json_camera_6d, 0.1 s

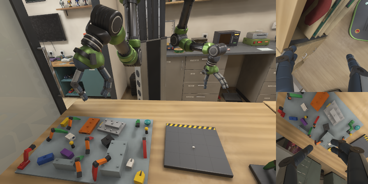R -145 7 453, 4 94 33, 82 -22 52, 46, tips 0 -32 145, 12 31 147, -12 31 147. L 507 -36 899, 26 96 11, -37 0 93, 126, tips 0 75 145, 12 -74 147, -12 -74 147. Base. Camera 1312, -8 -87 -48
{"right": {"position": [-0.145, 0.007, 0.453], "rotation": [-0.566, -0.252, 0.785, 0.824, -0.216, 0.524], "gripper": 0.046, "thumb": [0.000, -0.032, 0.145], "index": [0.012, 0.031, 0.147], "middle": [-0.012, 0.031, 0.147]}, "left": {"position": [0.507, -0.036, 0.899], "rotation": [-0.893, 0.277, -0.354, -0.369, -0.004, 0.929], "gripper": 0.126, "thumb": [0.000, 0.075, 0.145], "index": [0.012, -0.074, 0.147], "middle": [-0.012, -0.074, 0.147]}, "base": [0.000, 0.000, 0.000]}

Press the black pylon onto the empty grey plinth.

{"right": {"position": [-0.138, 0.077, 0.492], "rotation": [-0.691, -0.292, 0.661, 0.716, -0.396, 0.575], "gripper": 0.047, "thumb": [0.000, -0.033, 0.145], "index": [0.012, 0.031, 0.147], "middle": [-0.012, 0.031, 0.147]}, "left": {"position": [0.507, -0.036, 0.899], "rotation": [-0.893, 0.277, -0.354, -0.370, -0.004, 0.929], "gripper": 0.126, "thumb": [0.000, 0.075, 0.145], "index": [0.012, -0.074, 0.147], "middle": [-0.012, -0.074, 0.147]}, "base": [0.000, 0.000, 0.000]}
